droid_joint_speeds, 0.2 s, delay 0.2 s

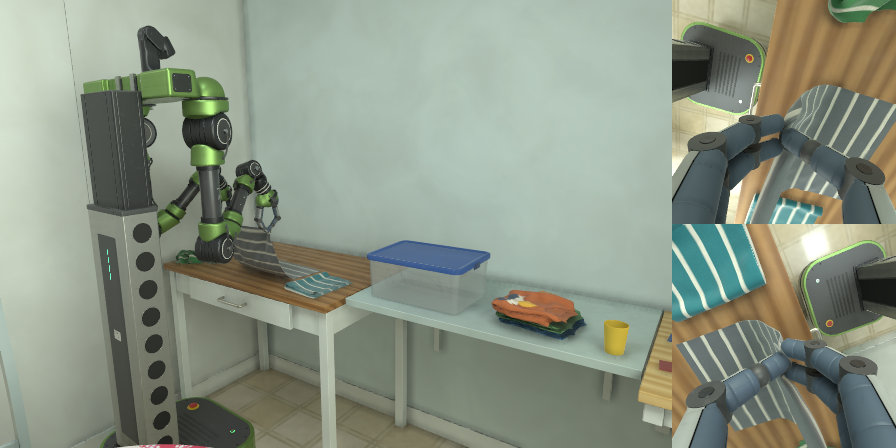R joints -23 -7 145 -24 -105 -155, 374 -144 1015, -3 0 -100, -96 27 3, 0, tips 0 -5 141, 12 6 144, -12 6 145. L joints -24 -7 145 -22 -104 -157, 373 136 1015, -2 0 -100, 98 21 -2, 0, tips 0 7 141, 12 -8 145, -12 -7 144. Torso joints 648. Base. Camera -837 -1559 1400, 74 65 -20, 66 -75 -2

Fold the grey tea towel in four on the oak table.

[-0.08, -0.22, -0.03, 0.03, 0.03, 0.13, 1.00, 0.000, 0.000, 0.000, 0.000, 0.000, 0.000, 0.000, 0.000, 0.000, -0.05, -0.21, -0.04, 0.07, 0.04, 0.09, 1.00, 0.000, 0.000, 0.000, 0.000, 0.000, 0.000, 0.000, 0.000, 0.000, 0.000, 0.000, 0.000, 0.00]
